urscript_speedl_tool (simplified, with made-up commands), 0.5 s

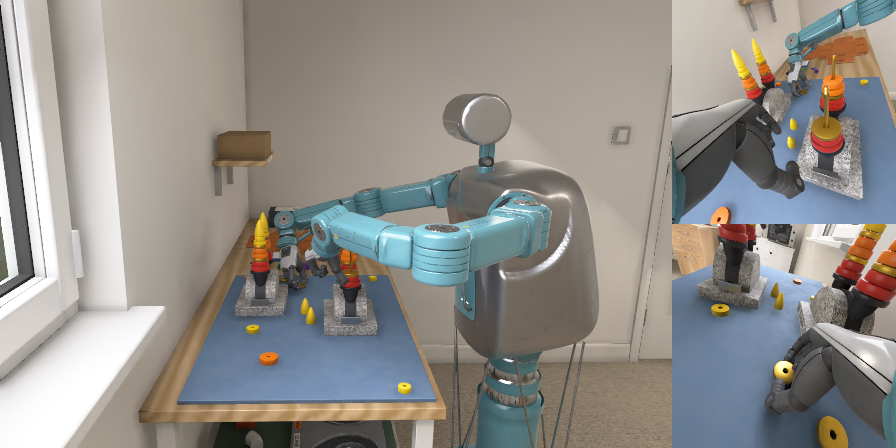R -97 564 1525, 41 91 -12, -30 1 -96, 19, tips 17 21 106, 17 67 108, 6 44 74. L -7 422 1196, 31 91 29, 70 0 -72, 32, tips 15 -14 108, 15 -79 109, 6 -43 70. Base. Camera 573, 0 23 97, 100 -1 0

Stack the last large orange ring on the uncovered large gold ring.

right: speedl(in_tool([0.149, 0.068, -0.108, -0.09, 0.00, 0.15]), a=5)
right: rq_move(220)
right: set_thumb([0.001, 0.004, 0.002])
right: set_index([-0.001, -0.006, -0.001])
right: set_middle([0.000, 0.000, -0.009])
left: speedl(in_tool([-0.220, 0.001, -0.003, 0.06, 0.01, -0.16]), a=5)
left: rq_move(168)
left: set_thumb([0.000, 0.000, 0.000])
left: set_index([0.000, 0.000, 0.000])
left: set_middle([0.000, 0.000, 0.003])
set_base([0.000, 0.000, 0.000])
